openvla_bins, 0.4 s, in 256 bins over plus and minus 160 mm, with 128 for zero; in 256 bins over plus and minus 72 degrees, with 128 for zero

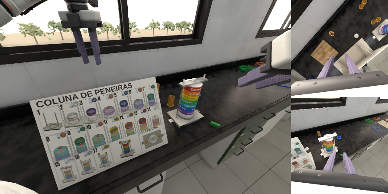R 279 -38 299, 17 14 98, 97 13 -19, 30. L -221 -150 472, 0 82 57, 98 11 -16, 46. Base. Head 25 34. Camera 1365, 0 -83 -56

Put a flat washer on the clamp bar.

129 128 127 128 128 128 60 129 128 129 128 128 128 91 124 128 134 128 128
